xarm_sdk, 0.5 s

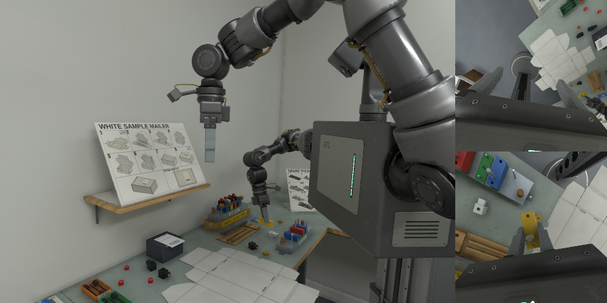R 183 -520 150, -21 17 -96, -2 98 18, 25. L 457 8 522, 0 0 -100, 0 -100 0, 110. Camera 467 640 605, -8 -99 -12, -100 8 3
right.set_servo_cartesian([183.5, -519.7, 150.0, 169.7, -11.5, -176.7])
right.set_gripper_position(196)
left.set_servo_cartesian([456.9, 8.5, 522.2, -180.0, 0.0, 0.1])
left.set_gripper_position(850)

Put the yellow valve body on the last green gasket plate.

right.set_servo_cartesian([64.0, -596.5, 142.0, 176.0, -26.6, -210.4])
right.set_gripper_position(150)
left.set_servo_cartesian([457.4, 9.1, 522.0, -180.0, 0.0, 0.1])
